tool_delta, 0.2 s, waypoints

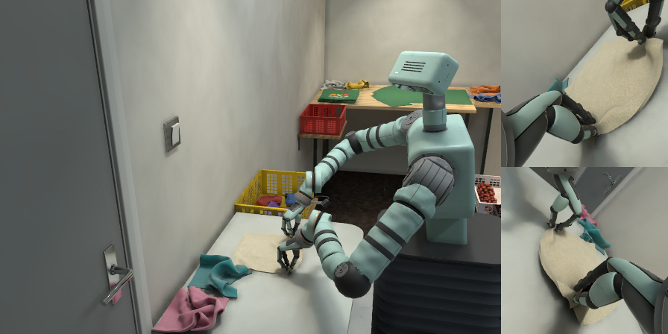R 116 846 1515, -5 100 -3, -86 -5 -52, 1, tips 11 29 105, 19 42 106, 4 43 106. L 92 865 1342, -3 100 2, 95 3 -32, 0, tips 13 -28 105, 20 -41 105, 2 -40 105. Base. Camera 997, -1 36 93, 100 3 0

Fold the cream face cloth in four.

R500500500500501499501t504525490i497485493m500491495 L501499490500500501500t501476490i496514493m502505496 B500501500
